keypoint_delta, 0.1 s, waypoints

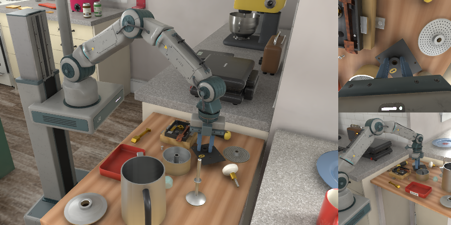R 140 610 841, -1 100 1, 99 1 -17, 27. Base. Camera 1493, 1 49 87, 100 -3 0

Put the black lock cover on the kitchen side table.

R501521497526500495473499504 B500500500
